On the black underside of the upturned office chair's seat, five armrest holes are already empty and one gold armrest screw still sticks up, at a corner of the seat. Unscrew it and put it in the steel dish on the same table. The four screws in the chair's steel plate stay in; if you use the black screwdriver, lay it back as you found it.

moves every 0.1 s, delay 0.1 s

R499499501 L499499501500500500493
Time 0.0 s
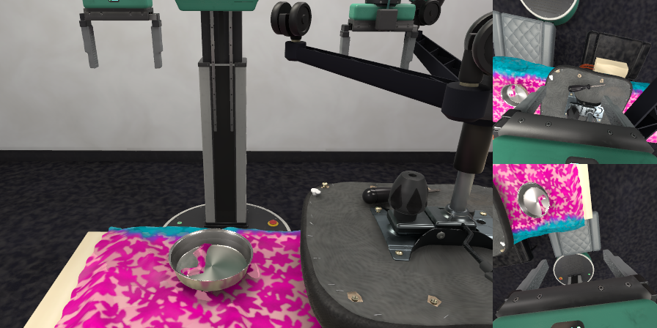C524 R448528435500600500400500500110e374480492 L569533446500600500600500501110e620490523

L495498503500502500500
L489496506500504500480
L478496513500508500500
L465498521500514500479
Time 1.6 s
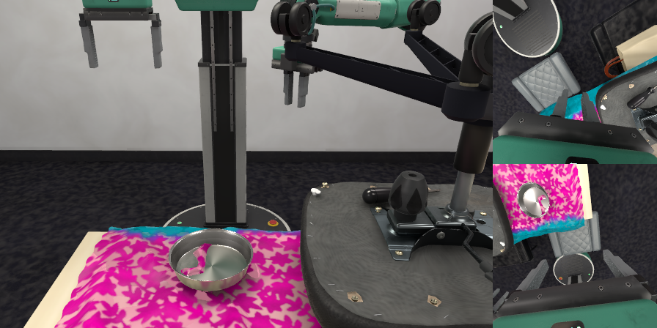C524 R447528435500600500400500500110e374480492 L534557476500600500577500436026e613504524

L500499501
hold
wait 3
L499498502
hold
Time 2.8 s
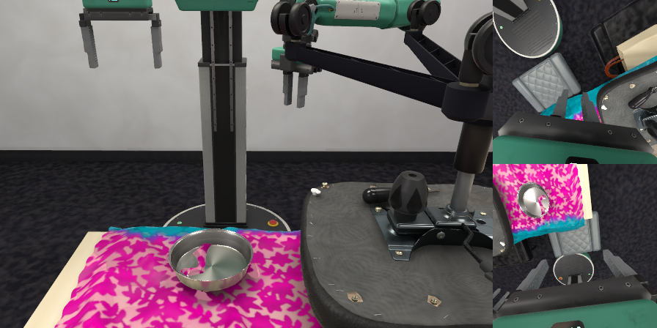C524 R447528435500600500400500500110e374480492 L533557476500600500577500436026e613505524

L499499492498507500500
L498500489498509500500e494506498
L498500485497512500500e491511499
L499500482497515500500e490512498
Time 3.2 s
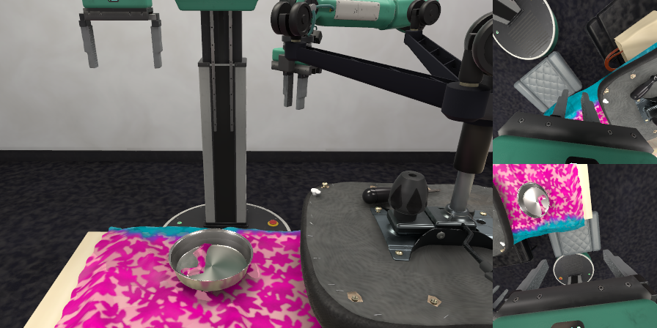C524 R447528435500600500400500500110e374480492 L533557472500600498570499429026e612505523

L499500480496517500500e489512497
L499501478496518499500e488513497
L500501476496519499500e486514497
L501502476496521498500e485515498
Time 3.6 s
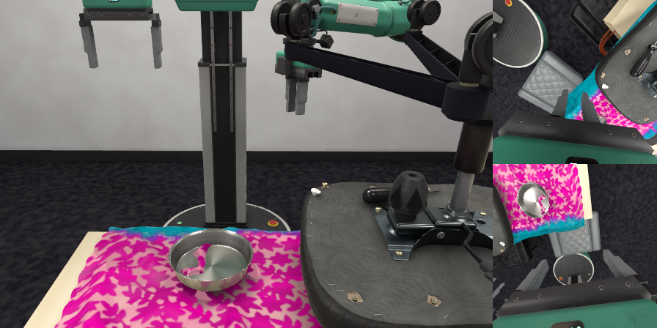C524 R447528435500600500400500500110e374480492 L533558463499600493550495414026e608511522

L503504476496523497500e484516499
L505505477497523497500e483516499
L506506478498524497500e483517500
L507508480498524497500e482517501
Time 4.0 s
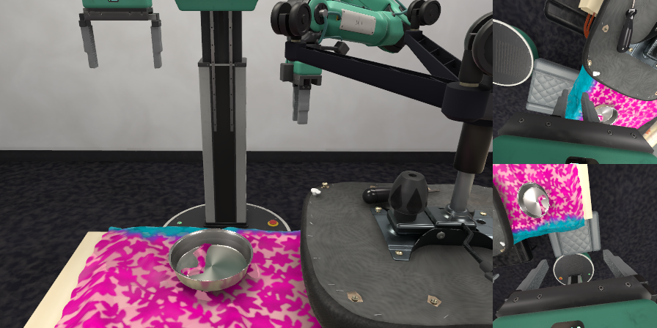C524 R447528435500600500400500500110e374480492 L535560451499599489514489402026e601517522

L508509482499524497500e482517502
L510511484499524496500e481517502
L510513487500523496500e481517503
L511515490501522497500e482515503
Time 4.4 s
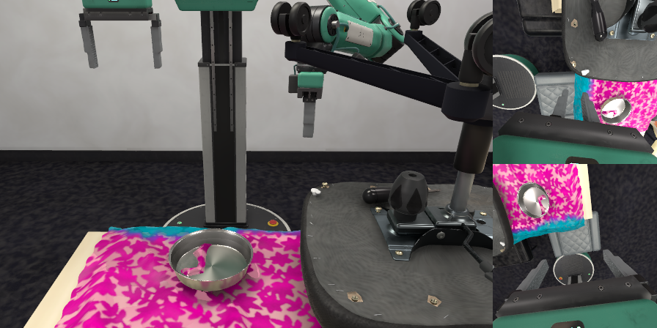C524 R447528435500600500400500500110e374480492 L539565443499599489477489403026e594525523

L511516493502521497500e483514503
L511517496502521497500e483514503
L510517498502520498500e483513504
L510516500503518498500e485511504
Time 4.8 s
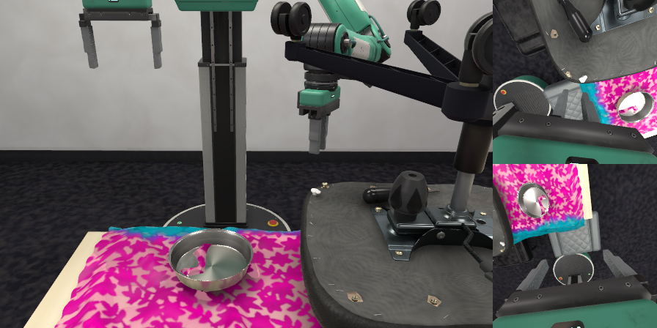C524 R447528435500600500400500500110e374480492 L544573440500600493447494415026e587531526

L508515502503516499500e486509503
L507514502503514499500e488508502
L506513503503511499500e489506502
L505511504502509499500e491505502
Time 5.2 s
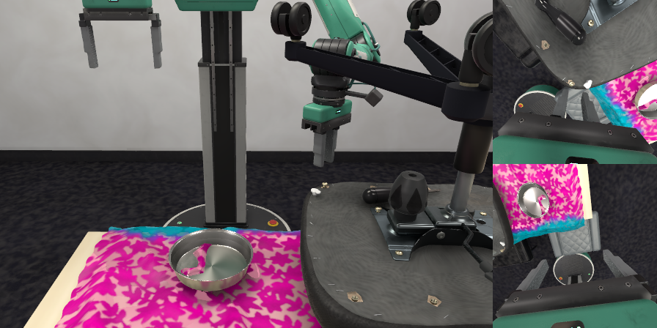C524 R447528435500600500400500500110e374480492 L547580440500600498429498430026e582536528

L503507503501507500500e493504501
L502504503501505500500e495502500
hold
hold
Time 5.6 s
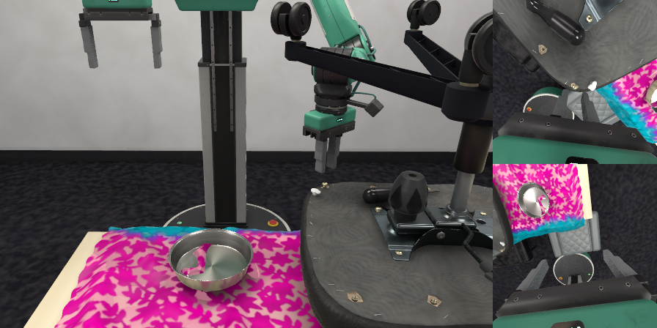C524 R447528435500600500400500500110e374480492 L548583441500600500423500437026e579538529

L500500501
hold
hold
L500500501
L500502501
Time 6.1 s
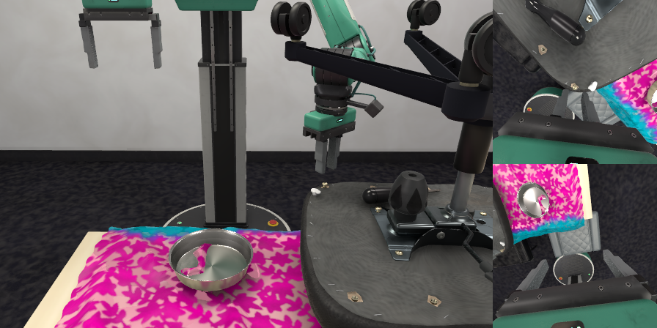C524 R447528435500600500400500500110e374480492 L548583441500600500423500437026e579538529

L500504501
L500505501
L500505501
L500504501
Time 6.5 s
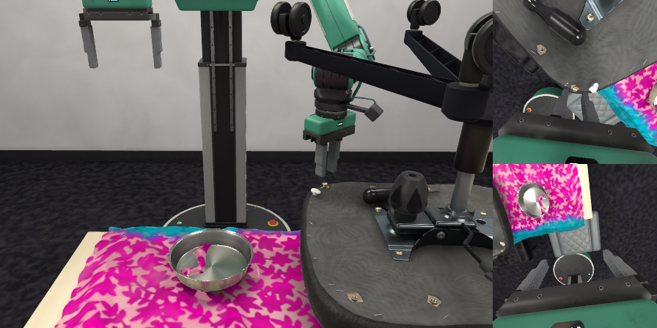C524 R447528435500600500400500500110e374480492 L549586441500600500423500437026e579538529

L500504501
L500504501
L500505501500500500497
L500505500
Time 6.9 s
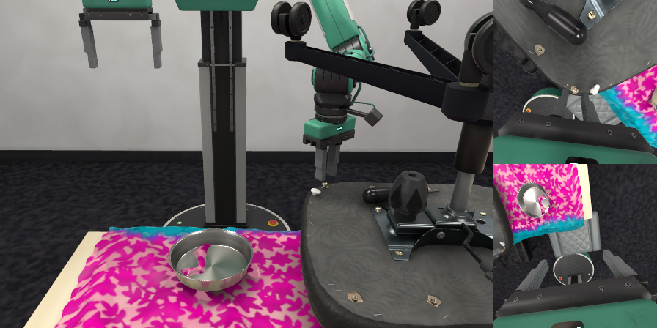C524 R447528435500600500400500500110e374480492 L549588441500600500423500437026e578538530

L500504500
L500504501
L500505502
L500505501
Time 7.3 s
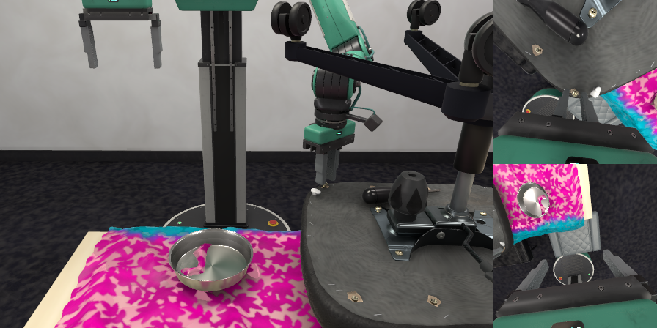C524 R447528435500600500400500500110e374480492 L549590441500600500423500437023e578538530

L500504501
L500503501
L500503501
L499503501
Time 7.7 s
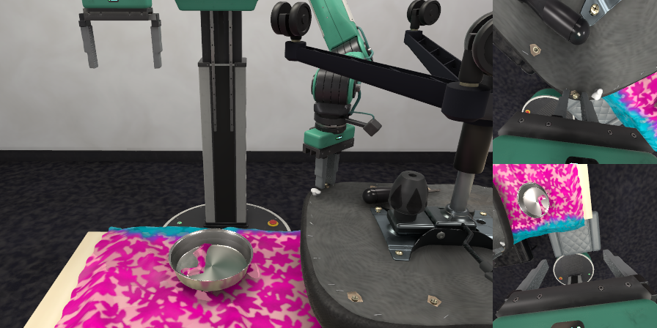C524 R447528435500600500400500500110e374480492 L549592441500600500423500437023e578539530

L499503501
L500502501
L501503501
L500499501
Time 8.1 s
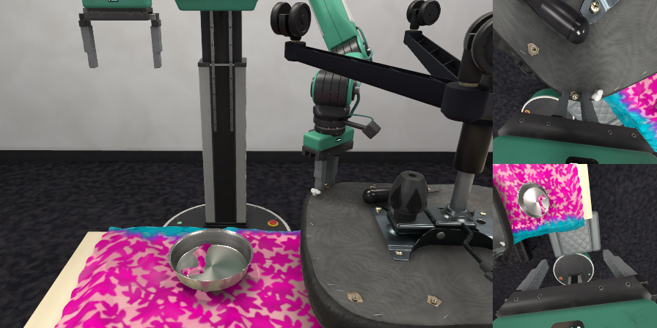C524 R447528435500600500400500500110e374480492 L549594441500600500423500437023e577539530

hold
hold
hold
hold
hold
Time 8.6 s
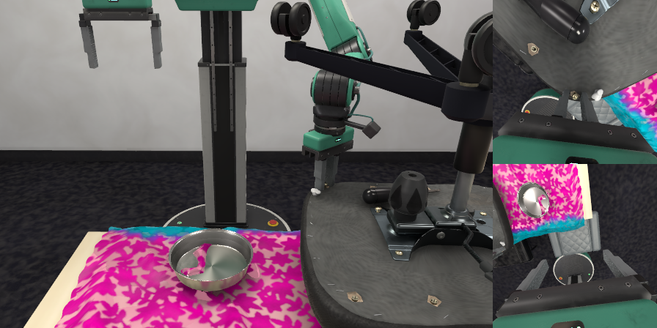C524 R447528435500600500400500500110e374480492 L549594441500600500423500437023e577539530

L501498501500500500497
L501496501500499500485
L500497501500496500500
L500497502500489500500
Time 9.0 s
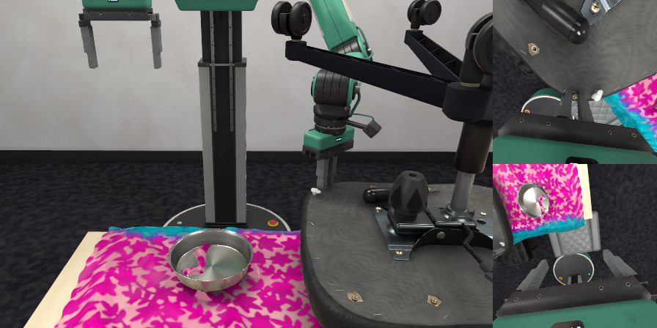C524 R447529435500600500400500500110e374480492 L549593441500600500424500436011e577539530

L500497501499473500500
L500497501499457500496
L500497501500449500500
L500497501500449500500e474509502
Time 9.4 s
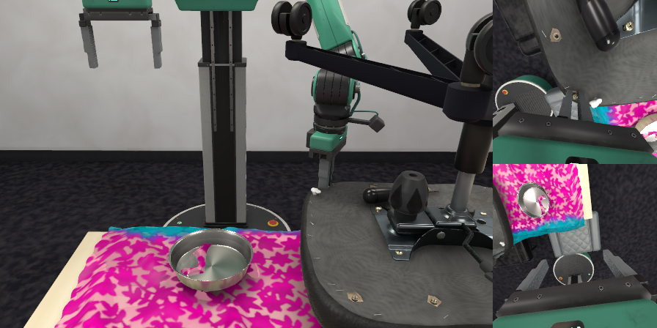C524 R447528435500600500400500500110e374480492 L549593441500600500453500411011e573541532

L500497501500448500500
L501497501500448500500
L501497501500448500500
L501497501500448500500
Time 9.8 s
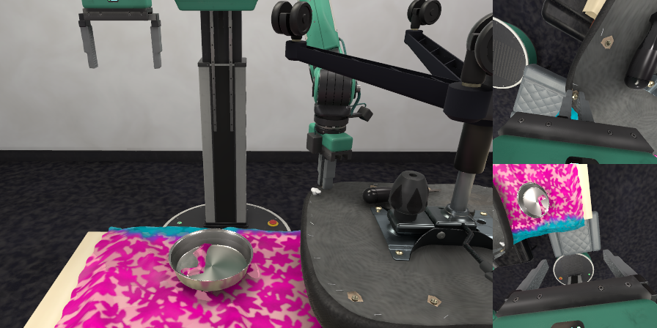C524 R447528435500600500400500500110e374480492 L549593441500600500539500408011e563545534

L501497501500449499500
L501497501500449499500e469503498
L501497501499448500500
L501496501499448500500
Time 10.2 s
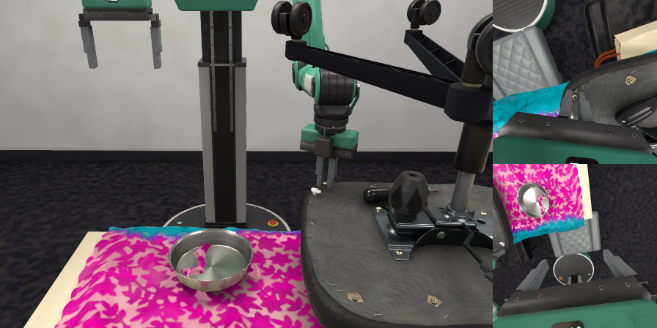C524 R447528435500600500400500500110e374480492 L549593441500600500588500453011e550548534

L501496501500448500500
L501496501500449500504
L501496500500449500500
L501496500499449500500
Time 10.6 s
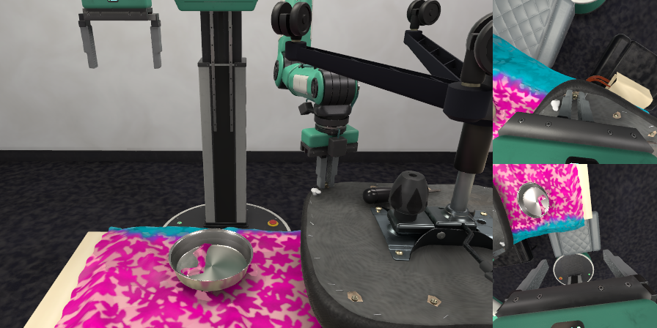C524 R447528435500600500400500500110e374480492 L549593441500600500595500530011e538548534

L501496500499449499500
L501496500499449499500
L501496501499449500500e488494494
L501496501499448500500e500497496
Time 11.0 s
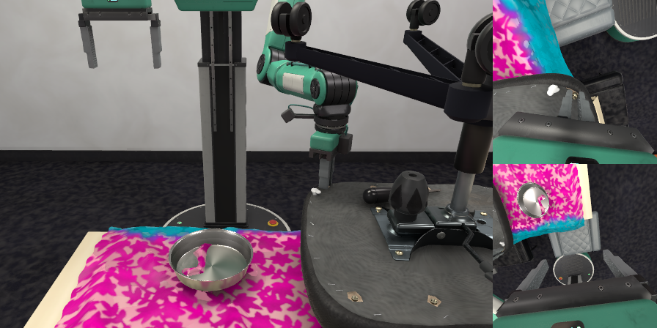C524 R447528435500600500400500500110e374480492 L549593441500600500547500588011e526545532

L501496501500449500500e505499497
L501495501499449500500e504500497
L501495500499449500500e500498497
L501495500499452500500e499498496
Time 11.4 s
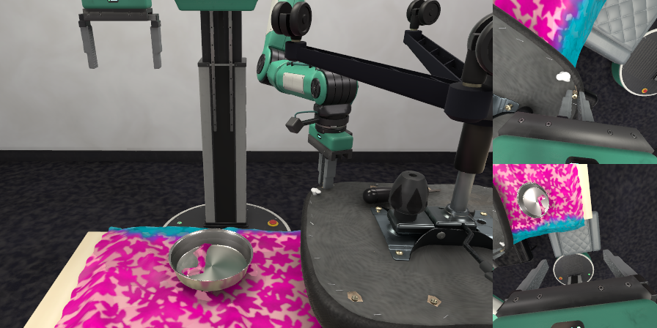C524 R447529435500600500400500500110e374480492 L549593441500600500461500592012e526545532

L501495500499471500500e500498496
L501495500500490500500e501499497
Le502498497
hold
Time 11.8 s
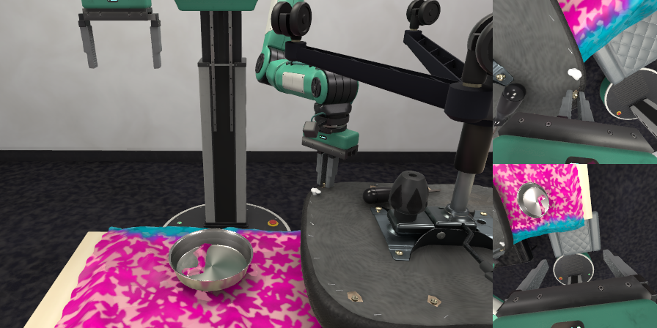C524 R447528435500600500400500500110e374480492 L549593441499600501431499572011e525545532

L501496500499505499510
L501497500499524499500
L500499501500544500500
L499502502501553500500
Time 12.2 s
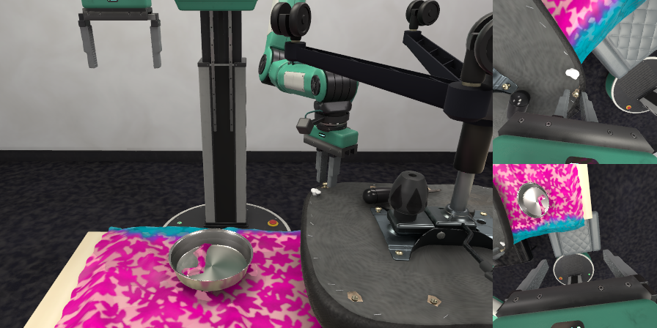C524 R447528435500600500400500500110e374480492 L549592441501600500450500586021e527545532

L500502502500555501500
L500501501500555501500
L500500501500555500500e534501500
L499500502501555500500
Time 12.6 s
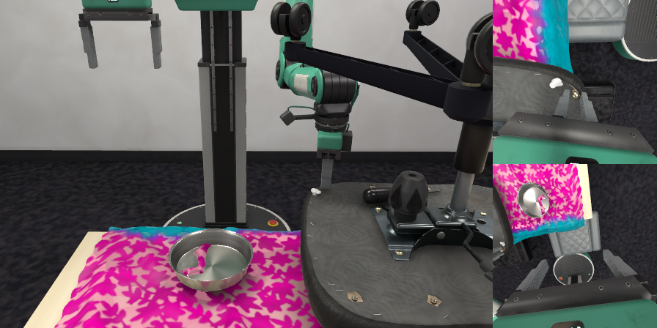C524 R447528435500600500400500500110e374480492 L549593441500600500520500598021e539548534

L500500502501554501500
L500499501500555501500
L500499501500554500500
L500499501500554500500
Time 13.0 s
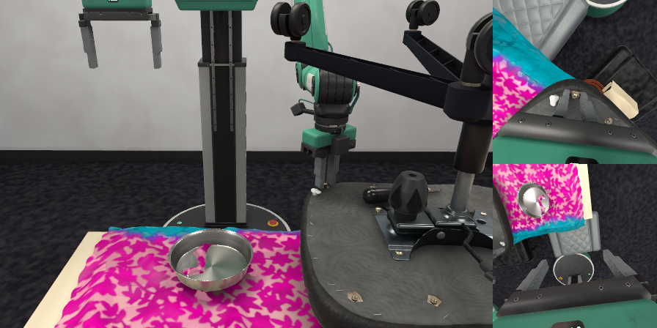C524 R447528435500600500400500500110e374480492 L549593441500600500591500542021e553547534

L500499501501554501500
L500499501501555500500
L500499501500554500500
L500499501500554501500
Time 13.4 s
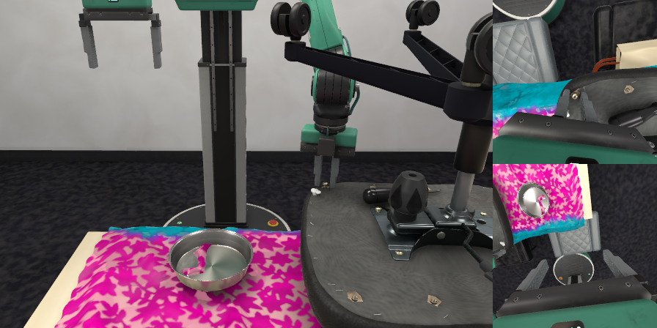C524 R447528435500600500400500500110e374480492 L549593441501600500592499461021e566544533

L500499502500554501500
L500499501500554500500
L500499501500555500500
L500499501500554500500
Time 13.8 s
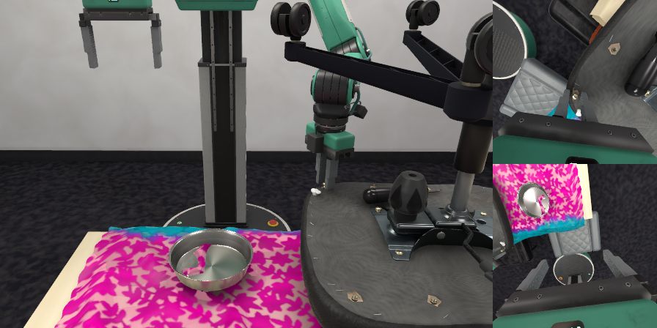C524 R447528435500600500400500500110e374480492 L549593441500600500534500406021e577539531

L500498501500554500500
L500499501501554500500
L500499501501554500500
L500499501500554501500
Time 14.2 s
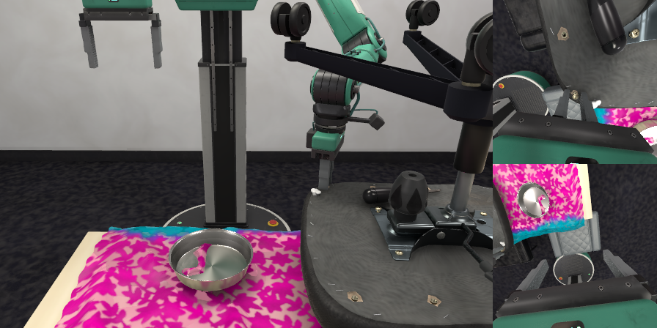C524 R447528435500600500400500500110e374480492 L549593441501600500453501411021e585533527

L499499501500554501500e510489493
L500498501500554500500
L499499502500550500487
L500498501500527500500
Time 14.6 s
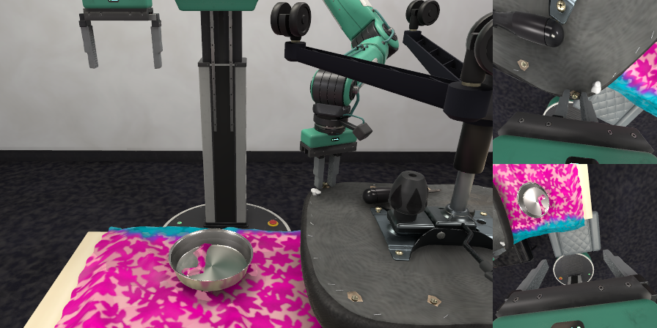C524 R447528435500600500400500500110e374480492 L549593441500600500406500465021e591527524

L500499501500500501500
L500499501500473501500
L500499501500455500500
L500498501500448499496
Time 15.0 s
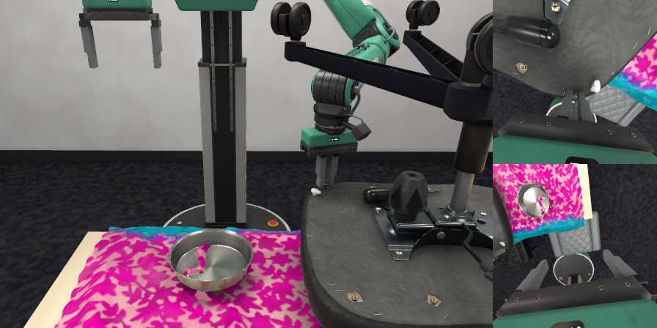C524 R447528435500600500400500500110e374480492 L549593441499600500408500462011e591527524

L500498501500446500500
L500498501500445500500
L501498501500446499500e480515506
L501498501500446499500
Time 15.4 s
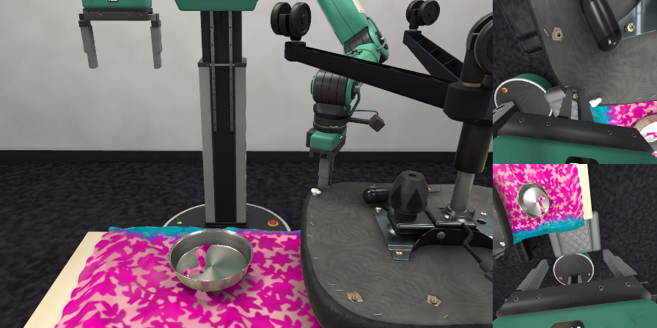C524 R447528435500600500400500500110e374480492 L549593441500600500465500406011e586532527

L501498501500446500500
L501498501500446500500
L501498501500447500500
L501498501500447500500
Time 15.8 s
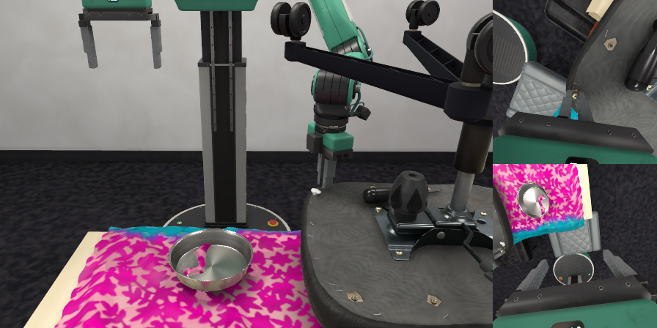C524 R447528435500600500400500500110e374480492 L549593441500600500545500410011e578539530

L501498501500446499500
L500498502500446499500
L500497502500446500500
L500497502500447500500
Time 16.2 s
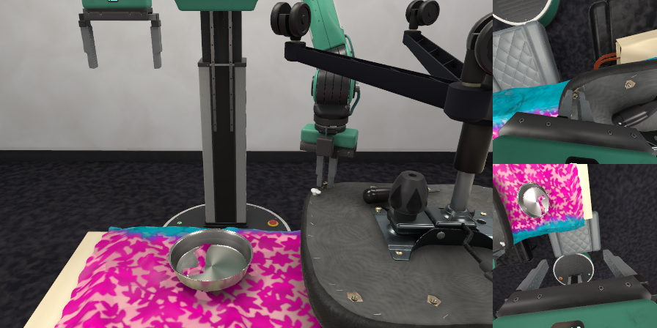C524 R447528435500600500400500500110e374480492 L549593441500600500596500471011e568544533

L500497501500447500500
L500497501500446500500
L500497501500447500500
L500497501499447500500
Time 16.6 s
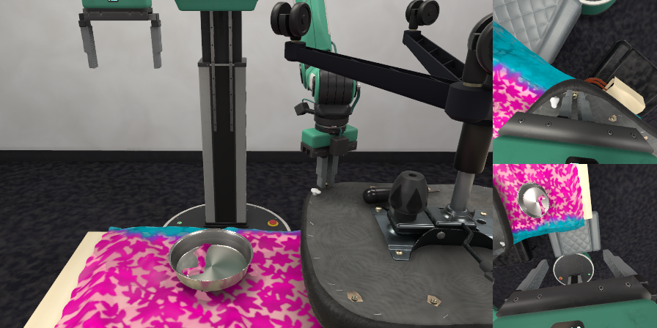C524 R447528435500600500400500500110e374480492 L549593441500600500587500550011e556547534

L500497501499446500500
L500497501499447500500
L500497501500447500500
L500496501500446500500
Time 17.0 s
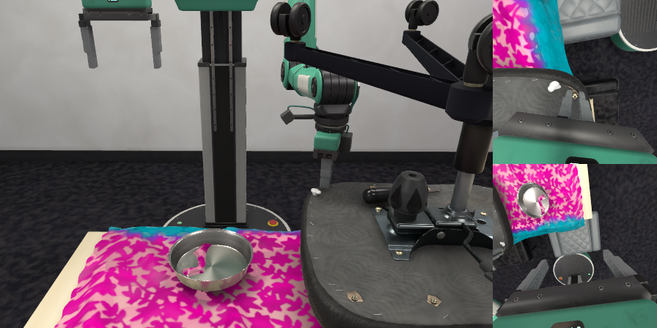C524 R447528435500600500400500500110e374480492 L549593441500600500533500595011e543548535

L500495500499446500500
L500495500499447500500
L501494500499451500500
L501495500499469500500
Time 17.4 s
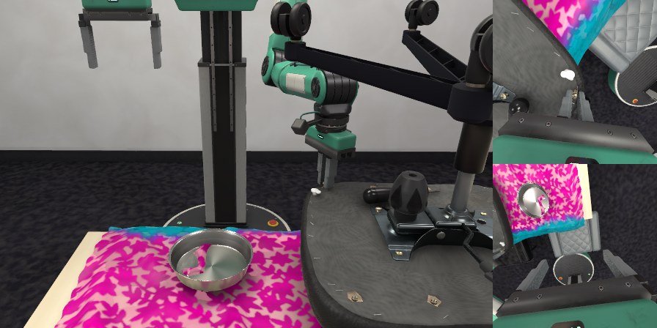C524 R447528435500600500400500500110e374480492 L549593441500600500445499584011e529546533

L501495500
hold
hold
L500496500500523499510
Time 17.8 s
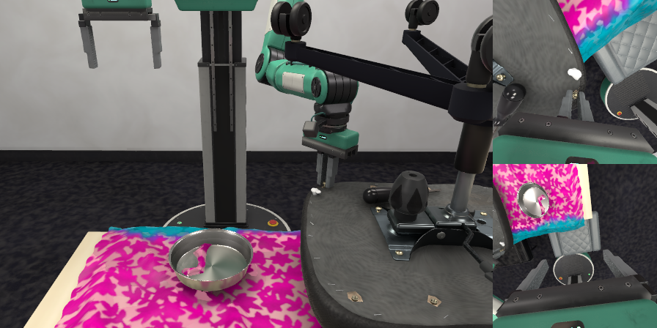C524 R447528435500600500400500500110e374480492 L549593441499600500431499572011e525545532

L500497500500546499500e528505501
L500499501500555500500
L501502502501556501500
L500501502501555501500
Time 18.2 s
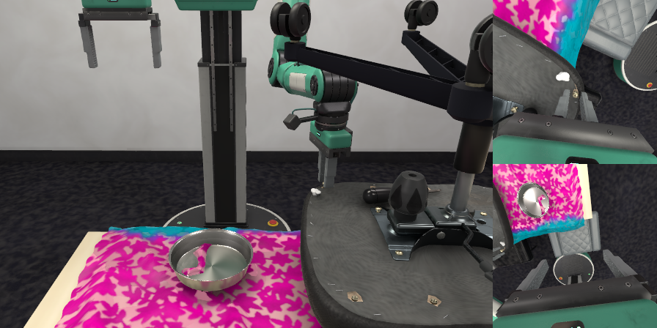C524 R447528435500600500400500500110e374480492 L549592441501600500488500599021e534547533

L500501502500555500500
L500500502500555500500
L500500502501554500500
L500500501501554501500
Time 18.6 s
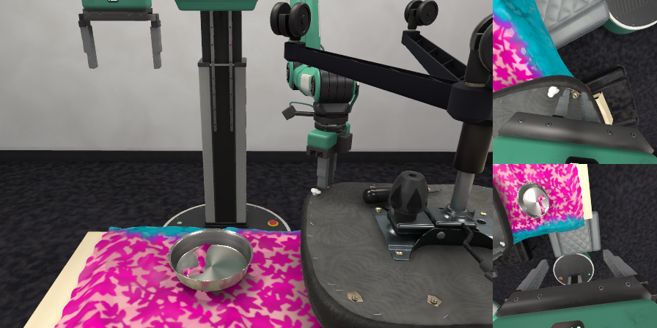C524 R447529435500600500400500500110e374480492 L549593441501600500558500581021e547548535

L500499501500555501500
L500499501500554501500
L500499501500554500500
L500499501500554500500
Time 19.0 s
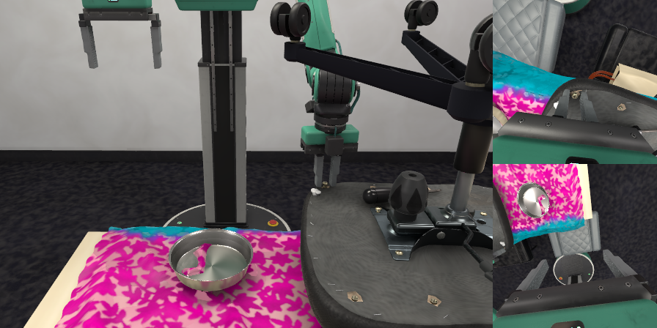C524 R447528435500600500400500500110e374480492 L549593441500600500600500502021e560546534

L500499501501555500500
L500499501501555500500
L500499502500554501500
L500499501500554501500
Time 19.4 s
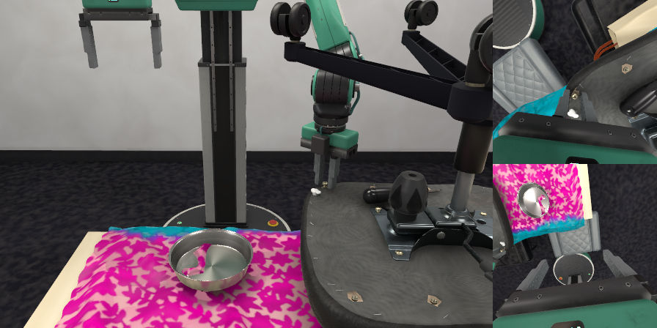C524 R447528435500600500400500500110e374480492 L549593441501600500569500427021e571542532

L500499501500554500500
L500499501500554500500
L500499501500554500500
L500499501500554500500
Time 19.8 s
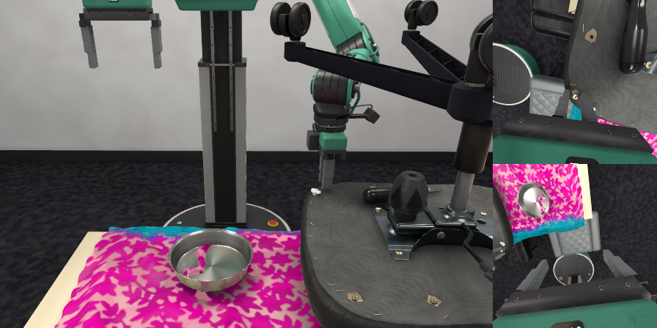C524 R447528435500600500400500500110e374480492 L549593441500600500504500400021e581536529

L500498501500554500500
L499498501500554501500
L499499501501554501500
L500499501500555500500
